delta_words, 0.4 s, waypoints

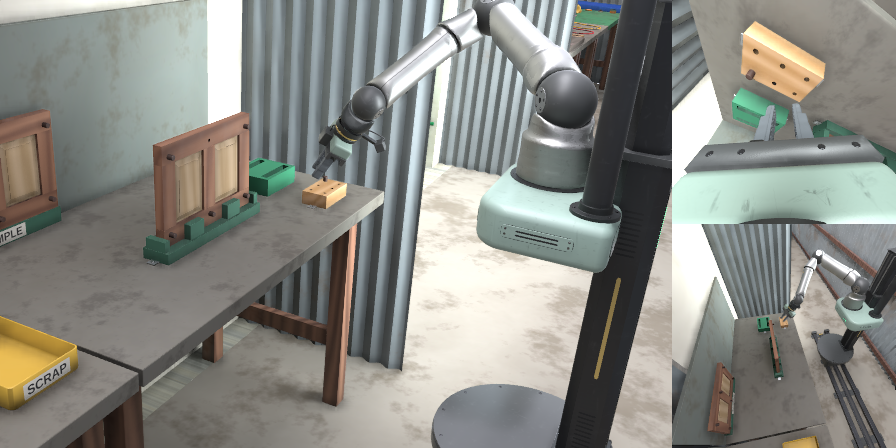R -7 604 1747, -48 84 27, 1 31 -95, 24. Base. Camera 690, 2 39 92, 100 -6 0

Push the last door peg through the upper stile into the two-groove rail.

R right 31 down 3 away 55 tipnear 18 cw 25 tipleft 1 B500500500
